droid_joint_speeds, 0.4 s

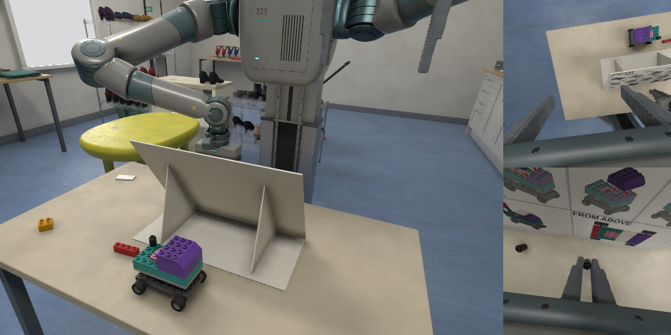R joints 72 25 -118 127 54 -74 -70, 358 -85 791, 0 0 -100, 3 -100 0, 15. L joints 114 50 -95 107 109 -98 58, 551 286 1215, 0 0 -100, 0 -100 0, 128. Torso joints 782. Base. Camera 1050 301 1249, -84 -34 -42, -39 92 3

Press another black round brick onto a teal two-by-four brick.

[0.36, 0.10, 0.38, 0.18, 0.56, -0.19, 0.43, 1.00, 0.00, 0.00, 0.00, 0.00, 0.00, 0.00, 0.00, 0.00, 0.000, 0.000, 0.000, 0.000]
